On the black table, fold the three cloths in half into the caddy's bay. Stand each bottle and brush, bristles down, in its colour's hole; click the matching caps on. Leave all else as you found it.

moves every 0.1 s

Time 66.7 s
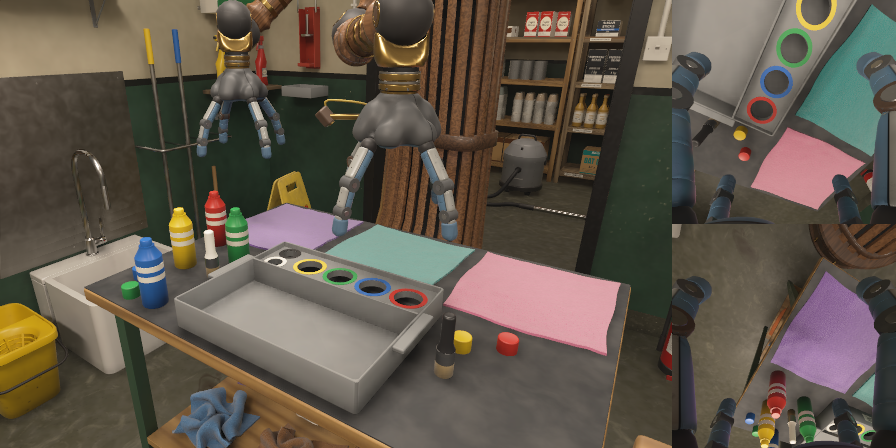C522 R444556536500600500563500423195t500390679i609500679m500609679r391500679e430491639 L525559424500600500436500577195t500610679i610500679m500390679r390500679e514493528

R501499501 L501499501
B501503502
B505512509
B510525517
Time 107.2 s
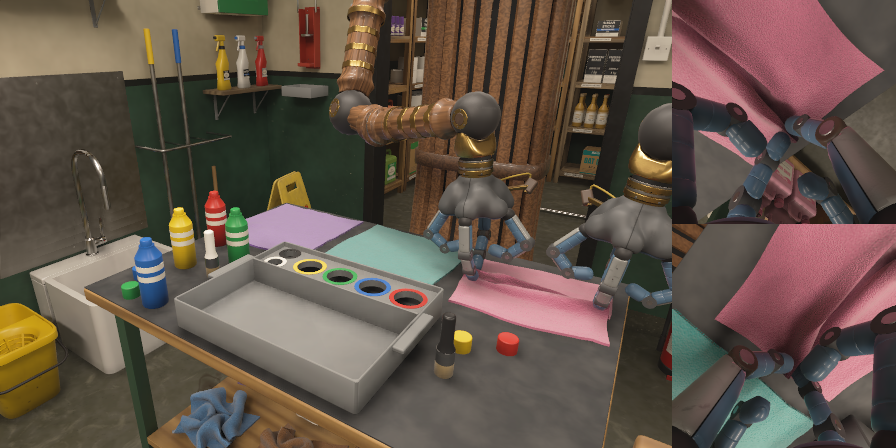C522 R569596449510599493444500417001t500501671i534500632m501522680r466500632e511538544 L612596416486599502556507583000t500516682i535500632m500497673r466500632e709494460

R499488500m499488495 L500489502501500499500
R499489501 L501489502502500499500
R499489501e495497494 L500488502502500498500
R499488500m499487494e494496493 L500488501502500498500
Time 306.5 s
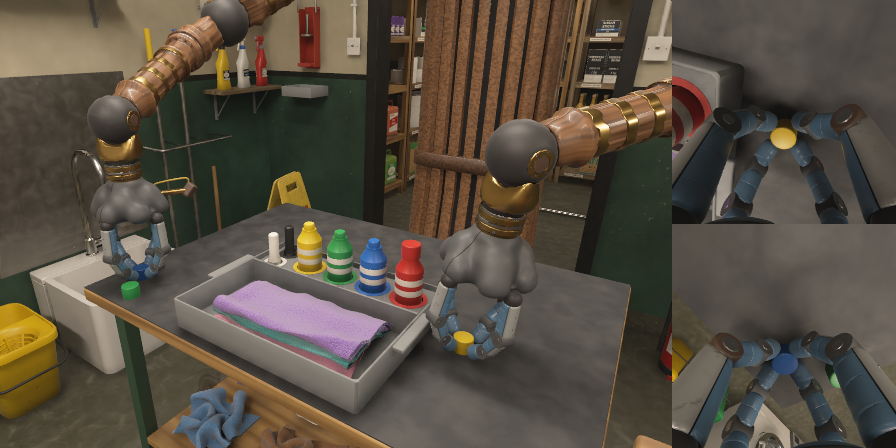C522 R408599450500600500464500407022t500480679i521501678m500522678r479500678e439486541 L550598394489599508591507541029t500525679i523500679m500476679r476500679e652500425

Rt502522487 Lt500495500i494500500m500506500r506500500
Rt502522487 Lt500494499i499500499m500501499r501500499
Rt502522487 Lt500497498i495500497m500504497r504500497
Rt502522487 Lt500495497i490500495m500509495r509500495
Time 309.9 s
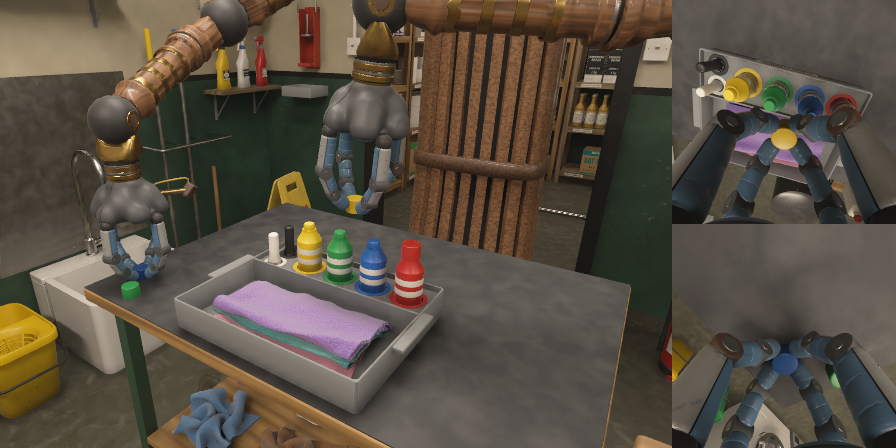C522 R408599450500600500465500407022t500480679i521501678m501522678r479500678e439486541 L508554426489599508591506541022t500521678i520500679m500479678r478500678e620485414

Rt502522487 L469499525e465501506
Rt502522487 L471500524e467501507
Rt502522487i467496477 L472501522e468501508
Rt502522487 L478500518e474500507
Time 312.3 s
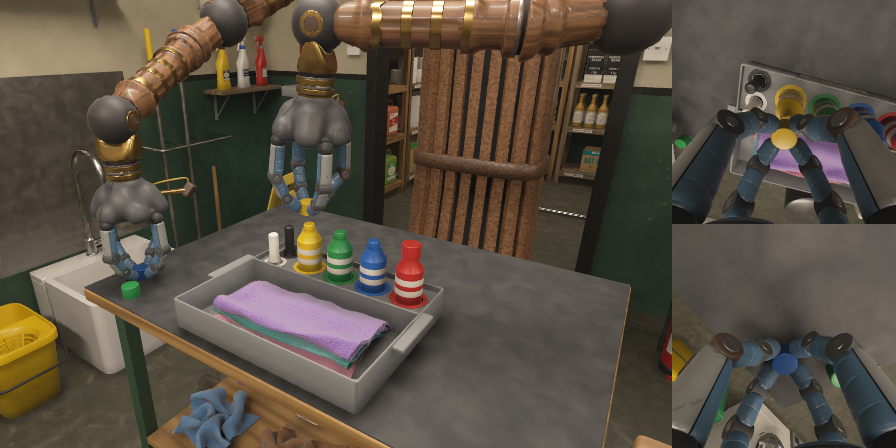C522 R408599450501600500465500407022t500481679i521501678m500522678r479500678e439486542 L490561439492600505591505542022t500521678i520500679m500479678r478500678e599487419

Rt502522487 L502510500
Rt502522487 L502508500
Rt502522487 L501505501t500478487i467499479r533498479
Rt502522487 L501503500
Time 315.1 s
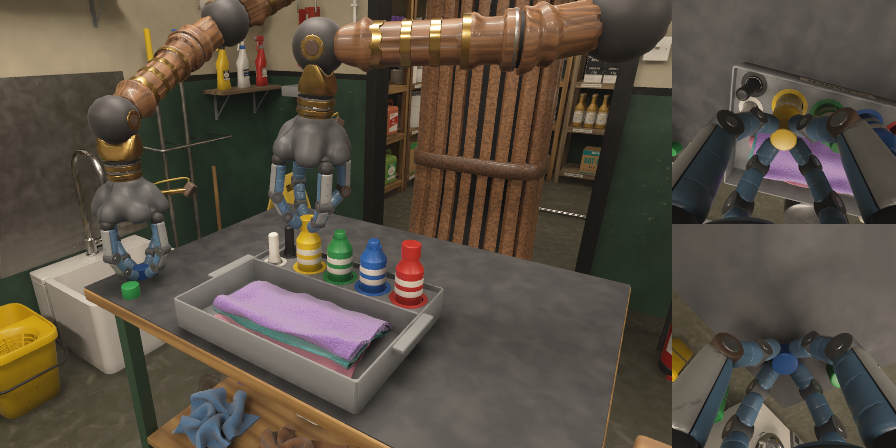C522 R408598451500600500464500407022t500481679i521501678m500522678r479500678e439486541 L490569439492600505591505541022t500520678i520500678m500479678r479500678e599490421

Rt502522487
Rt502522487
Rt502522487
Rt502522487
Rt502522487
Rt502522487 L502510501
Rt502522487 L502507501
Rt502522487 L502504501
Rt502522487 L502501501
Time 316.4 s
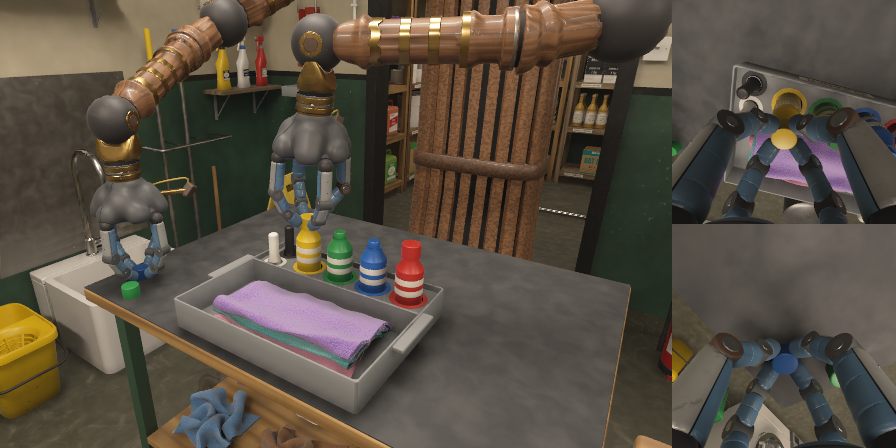C522 R408599450501600500465500406022t500481679i521501678m500522678r479500678e439486541 L490567439492600505591505542022t500521678i520500678m499479678r478500678e599490420

Rt502522487
Rt502521487
Rt502521487
Rt502522487
Rt502522487 L501501500
Rt502522487 L501502500
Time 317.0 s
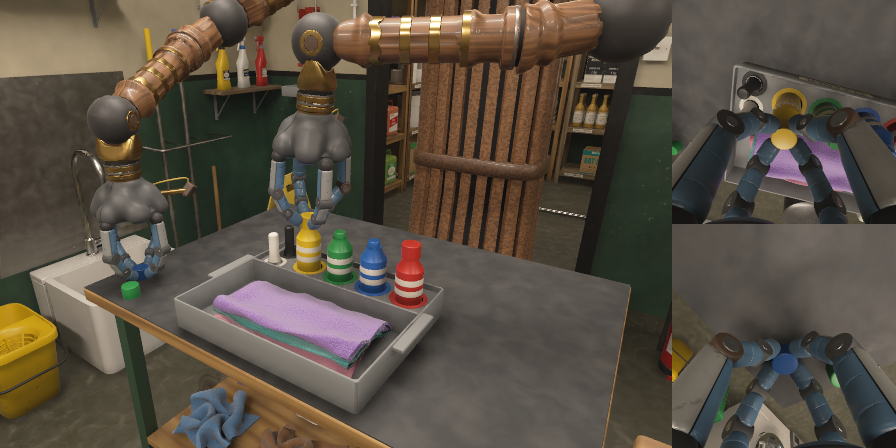C522 R408599450500600500465500407022t500481679i521501678m500522678r479500678e439486542 L490567439492600505591505542022t500521678i520500678m499479678r478500678e599490420

Rt502521487 L502503501
Rt502521487i466496476 L502502501
Rt502522487
Rt502522487
Rt502521487
Rt502521487
Rt502521487 Lt500489494i483500491m501517491r517500491
Rt502522487 Lt500501500i499500500m500501500r501500500
Rt502522487 Li501500500m500499500r499500500
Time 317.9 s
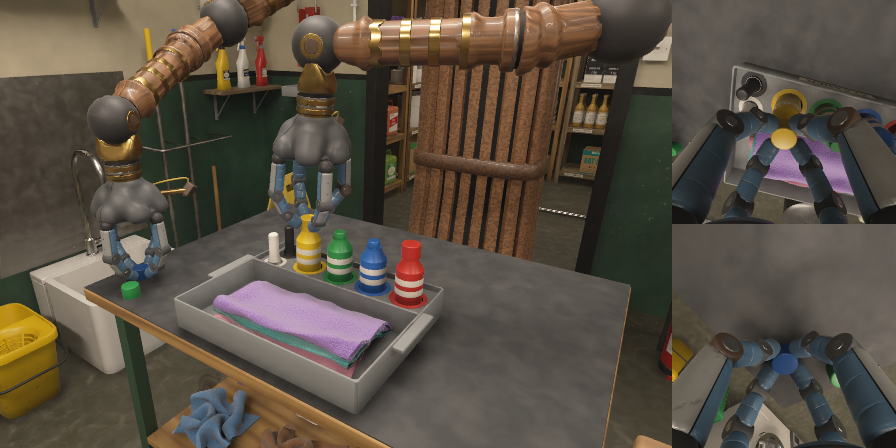C522 R408599450500600500465500407022t500481679i521501678m500522678r479500678e439486541 L490568439492600505591505542025t500522679i522500679m500478679r477500679e599490421

Rt502521487 Lt500501500i501500500m500499500r499500500
Rt502521487 Lt500501499i501500499m500499499r499500499
Rt502521487 Lt500502499i502500499m500498499r498500499
Rt502521487 Lt500507500i508500500m500494500r493500500
Rt502521487 Li508500500m500492500
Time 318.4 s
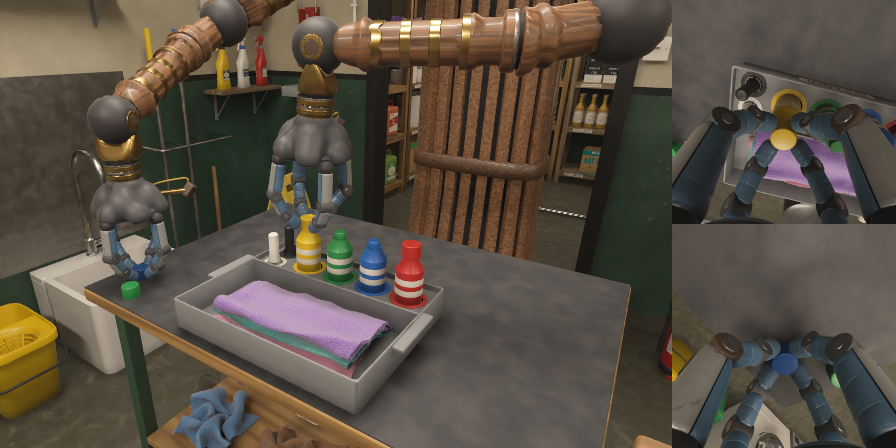C522 R408599450501600500465500407022t500480679i521500678m500522678r479500678e439486541 L491569439492600505591505542032t500526678i525500678m500474678r474500678e599490421

Rt502521487 Li505500501m500495501r496500501
Rt502521487 Lm500499500r499500500
Rt503521487
Rt503521487
Rt503521487
Rt503521487
Rt503521487
R502496500t503521487 L501497500
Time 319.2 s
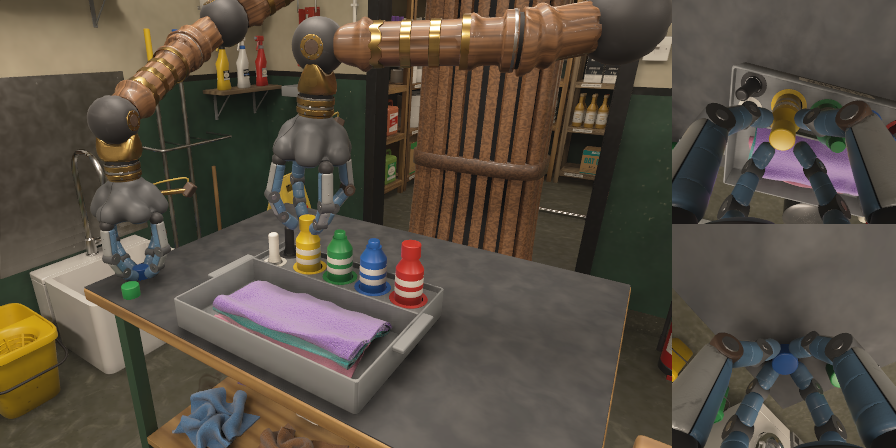C522 R408598450501600500465500407022t500480679i521500678m500522678r479500678e439486541 L491568439492600505591505542040t500530679i530500679m500470678r470500679e599490421

R502490501t503521487 L502492500
R501483501t503521487 L502486500e498492496
R501476500t503521487 L502481500e498490495
R502473500t503521487 L504479499e499490495
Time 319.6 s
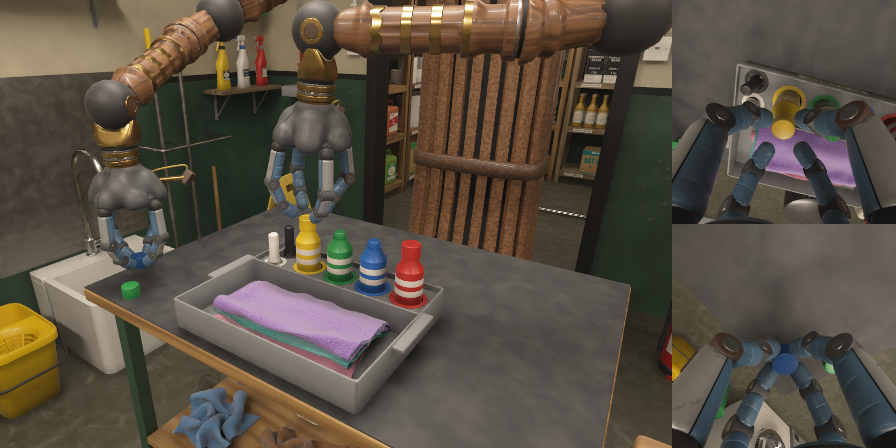C522 R408591450500600500464500407022t500480679i521501678m500522678r479500678e436483544 L491562439492600505591505542040t500530679i530500679m500470678r470500679e599487419

R505472500t503521487 L506479498
R514473497500498500500t503521487 L516481495500502499500
R526473493500494500500t503521487 L530484490500504499500
R536474491500491500500t503521487e496489496 L540487486499505499500e532494488
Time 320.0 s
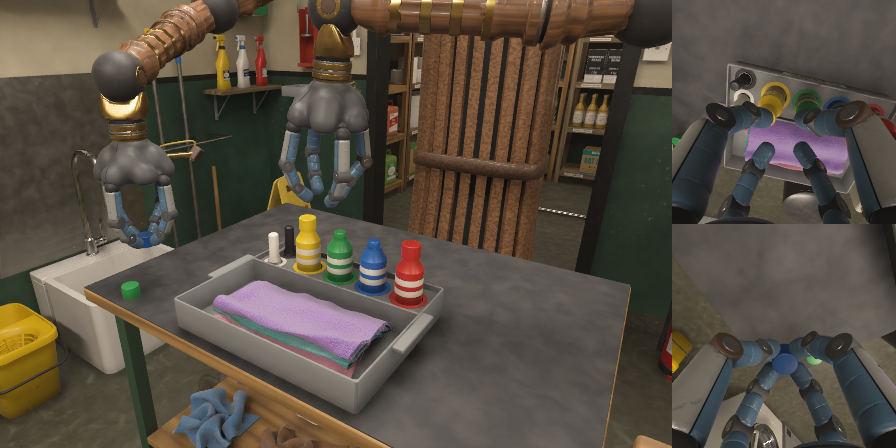C522 R415579448500600500470500405022t500480679i521501678m500522678r479500678e433478547 L500555436493600505592505538040t500530679i530500679m500470678r470500679e606485416

R539476490500491500500t503521487e497489494 L544489485499506498500e534492488
R538477490500491500500t503521487e499491491 L544490485499505498500e534492490
R538478491501491499500t503521487e501493489 L543491485499505498500
R537477491501492499500t503521487e501492488 L543491485498506497500
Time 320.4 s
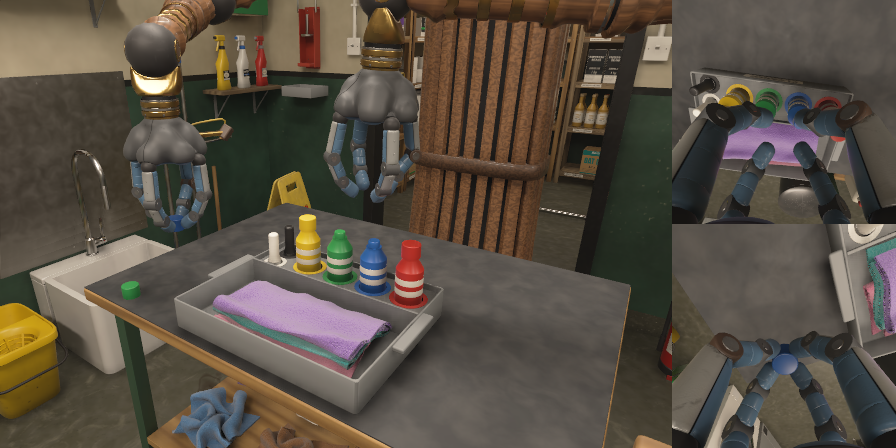C522 R432569444500600500483500401022t500480679i521501678m500522678r479500678e431474546 L519550429495600503595504530040t500530679i530500679m500470678r470500679e623481411

R537478490500492499500t503521487e501492486 L544491486499506497500
R537478490500491500500t503521487 L544491485499505498500
R538477491500491500500t503521487 L544491485499505498500
R539479490500492499500t503521487 L542491486499505497500
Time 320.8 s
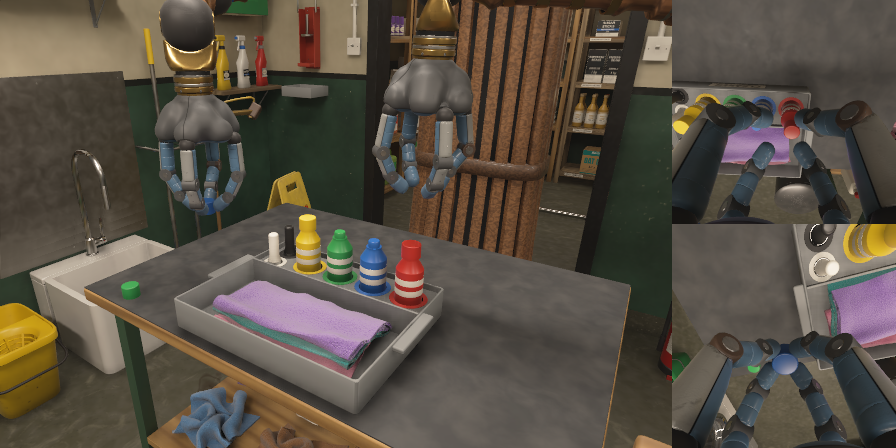C522 R448560439499600499496499400022t500480679i521501678m500522678r479500678e431470542 L538547423498600501598502522040t500530679i530500679m500470678r470500679e641478410

R540483490500492499500t503521487e506494479 L540492487499504498500e532488500
R541488490500494500500t503521487e508495477 L538494488499502498500e532489501
R544494490500495500500t503521487e511500476 L535496491e530493503
R545497489500496499500t503521487e513503475 L532496492
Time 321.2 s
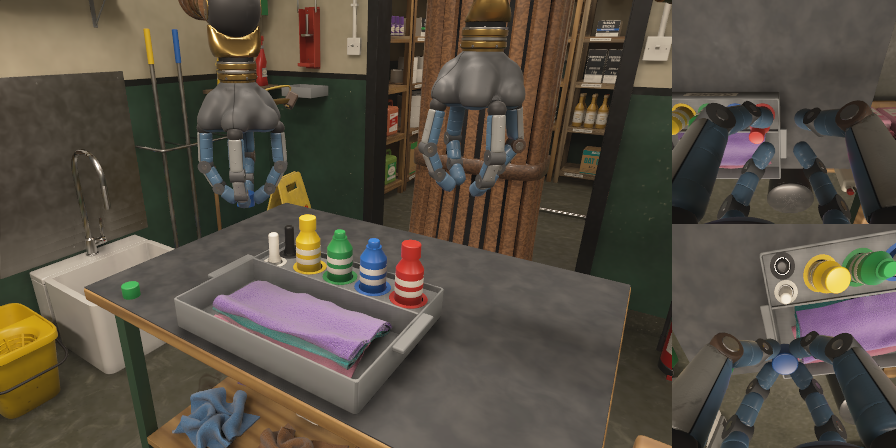C522 R467556435500600500505500400022t500480679i521501678m500522678r479500678e434468534 L554544418500600500598500519040t500530679i530500679m500470678r470500679e656474411

R544497489500496499500t503521487e514503475 L532496492
R545497490500496500500t503521487e515503474 L532497493
R545498491500497500500t503521487e516503474 L532497493
R545498490500497499500t503521487e517503474 L532496492
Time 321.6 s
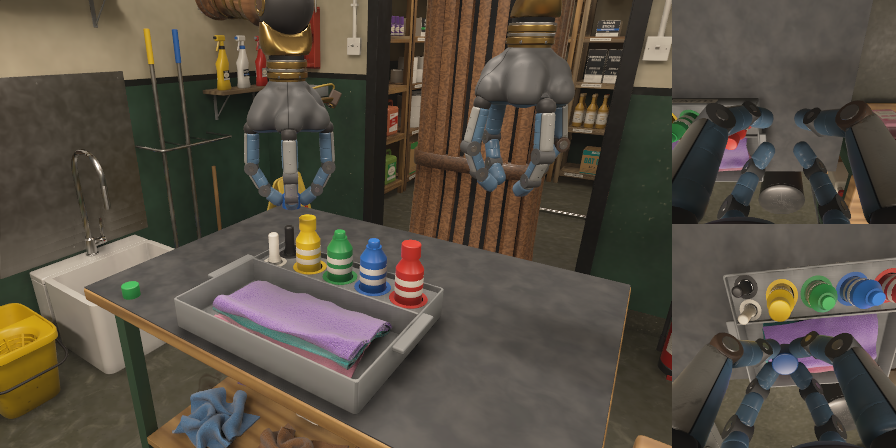C522 R486555430500600500511500401022t500480679i521501678m500522678r479500678e440469524 L568543414500600500598500519040t500530679i530500679m500470678r470500679e671472415

R545497490500496499500t503521487e519503473 L532496492
R545497490500496500500t503521487e520503473 L532497493
R544498490499496500500t503521487e521502473 L532497493
R542499491499496500500t503521487 L530497494
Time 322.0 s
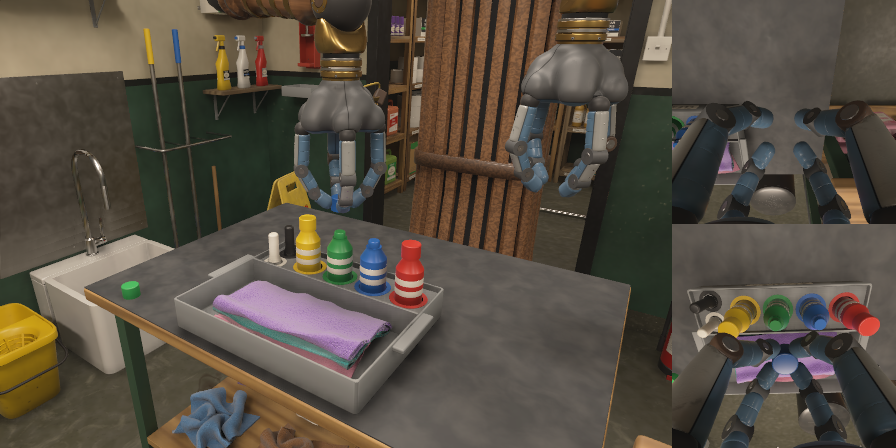C522 R506554425500600500517500401022t500480679i521501678m500522678r479500678e448469512 L582542410500600500598500519040t500530679i530500679m500470678r470500679e684469421

R538499492500497499500t503521487 L528496494
R529501494500498499500t503521487 L522497496
R518502496t503521487 L514498498
R508502499t503521487 L507499500
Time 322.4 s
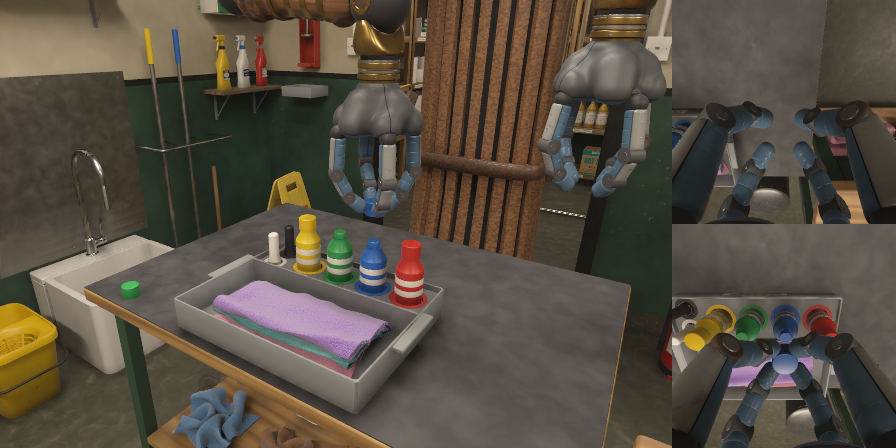C522 R518555422500600500519500402022t500480679i521501678m500522678r479500678e455471505 L591541408500600500598500519040t500530679i530500679m500470678r470500679e693467426

R502501501t503521487
Rt503521487
Rt503521487
Rt503521487
Rt503521487
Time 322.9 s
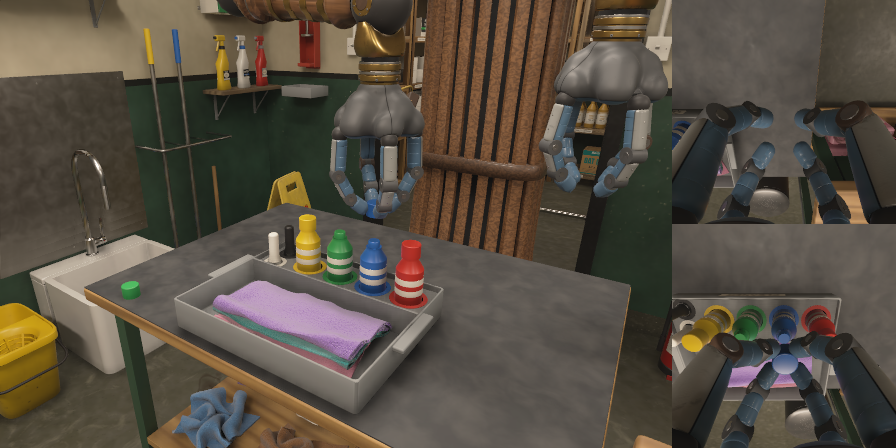C522 R518555422500600500519500402022t500480679i521501678m500522678r479500678e456472505 L591542408500600500598500519040t500530679i530500679m500470678r470500679e694467426

Rt503521487
R499499502t503521487 L499499503
R498499502t503521487
Rt503521487 L499499502
Rt503521487
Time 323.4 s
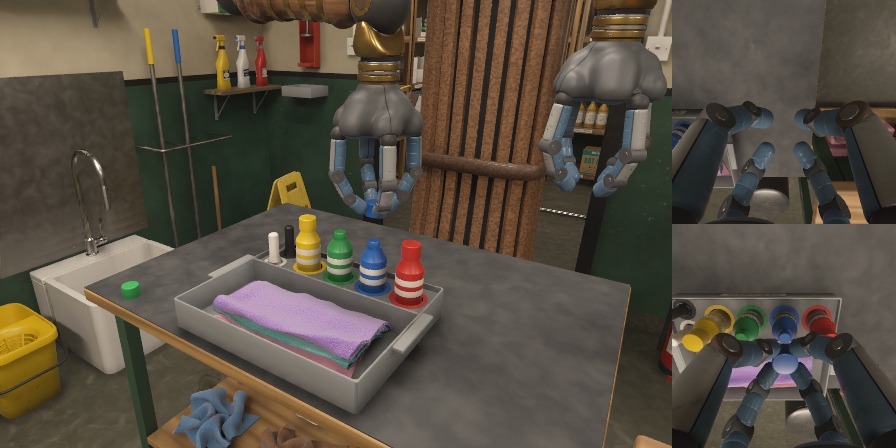C522 R517555422500600500519500402022t500480679i521501678m500522678r479500678e455472505 L591542408500600500598500519040t500530679i530500679m500470678r470500679e694467426

R500499502t503521487
R500500502t503521487
R500502502t503521487
R500505501t503521487e503500497
R500509501t503521487
